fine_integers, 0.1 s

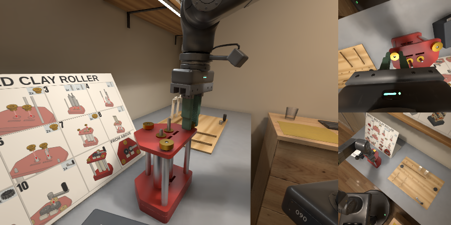R 440 -176 170, 0 0 -100, 75 66 0, 23. Base. Camera 561 150 291, -20 -94 -28, -98 19 4
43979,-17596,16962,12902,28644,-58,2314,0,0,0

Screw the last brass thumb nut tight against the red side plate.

43908,-17617,16929,18805,25186,-62,48,-5,5,0
